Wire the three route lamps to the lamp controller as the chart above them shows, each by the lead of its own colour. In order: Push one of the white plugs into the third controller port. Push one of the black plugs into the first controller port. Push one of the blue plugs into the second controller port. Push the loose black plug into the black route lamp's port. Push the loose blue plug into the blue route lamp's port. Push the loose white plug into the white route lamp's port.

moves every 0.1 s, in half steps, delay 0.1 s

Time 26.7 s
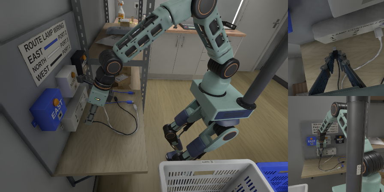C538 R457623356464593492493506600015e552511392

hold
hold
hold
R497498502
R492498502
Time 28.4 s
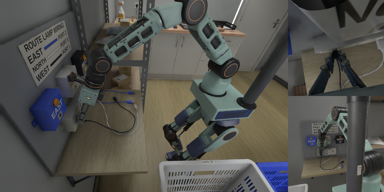C538 R449623357464593491492507599015e546516393

hold
hold
R480502498
R485502498498502504500
R490502499499502503500
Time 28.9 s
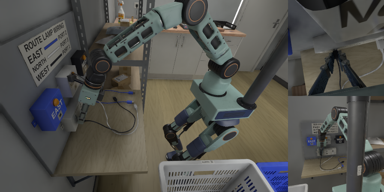C538 R449623357464593491492506599015e546517393

R497500499500502500500
R500500500
R503500501
hold
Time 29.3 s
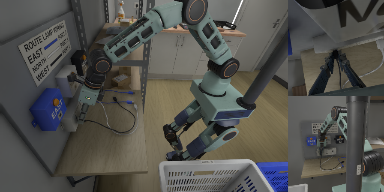C538 R449623357464593491493506600015e546516393

R503500501
hold
hold
R503500501499500498515
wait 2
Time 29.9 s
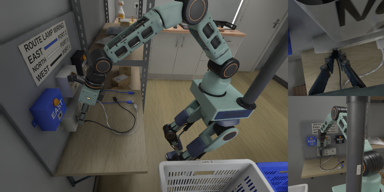C538 R449623357464593491493507600019e546516393

R502500499
hold
hold
hold
R503494501
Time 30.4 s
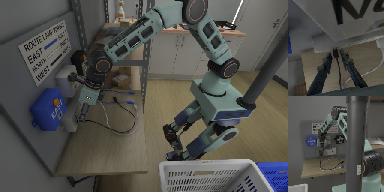C538 R449623357465593491493507599030e546516393

R505486501
R513474502
R521464504
R533452504
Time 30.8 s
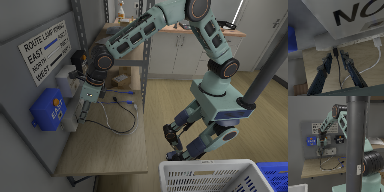C538 R451619357465593491493507599030e548514394

R543444505
R544448506
R538458505
R528472504
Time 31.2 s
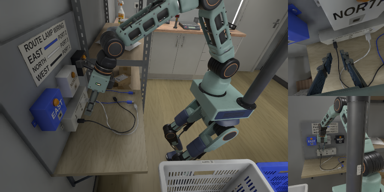C538 R460607359464593491493507599030e557505396

R518482503
R507492500
hold
hold
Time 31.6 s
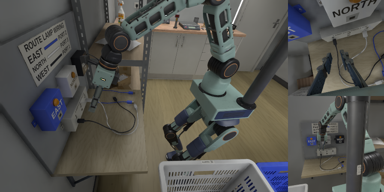C538 R463604359464593491493507599030e562501397

hold
hold
R501500502502498499500
R500502504503496501500
R501504509504492500500
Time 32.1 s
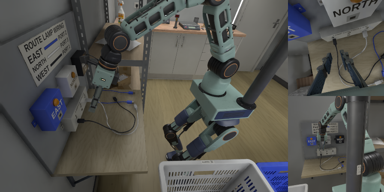C538 R463604359465593491492506599030e562501397

R503506512508488498500
R502510515510482497500
R503512517510478494500
R503512524510474494500e490504506
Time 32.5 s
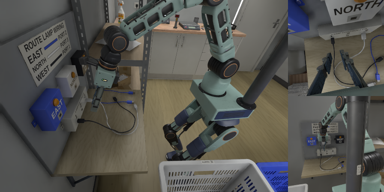C538 R464606362468594493481501598030e561502398

R505512527513470494500e491504505
R508514528515466493500e490506506
R508516533515460491500e486508508
R509518534514458489500e484510512
